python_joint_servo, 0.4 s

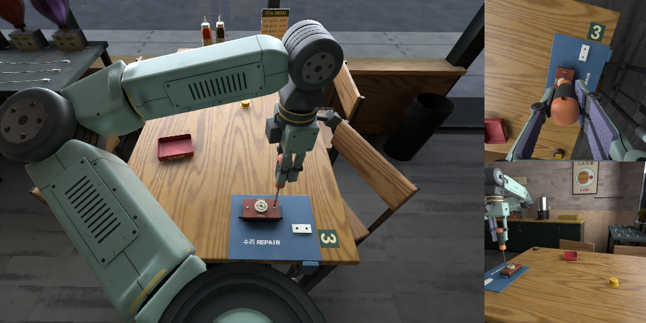R joints -52 103 66 131 65 99 -4, 539 -91 210, 0 0 -100, -98 -20 0, 31. Torso joints 602. Base. Head 0 50. Camera 233 0 597, 64 0 -77, 0 -100 0
arm.servo_j([-0.914, 1.791, 1.151, 2.280, 1.127, 1.729, -0.076])
arm.gripper.move(0.031)
torso.move(0.602)
base.move(0.000, 0.000, 0.000)
head.move(0.001, 0.872)

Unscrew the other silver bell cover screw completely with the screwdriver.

arm.servo_j([-0.917, 1.798, 1.152, 2.286, 1.122, 1.721, 0.871])
arm.gripper.move(0.022)
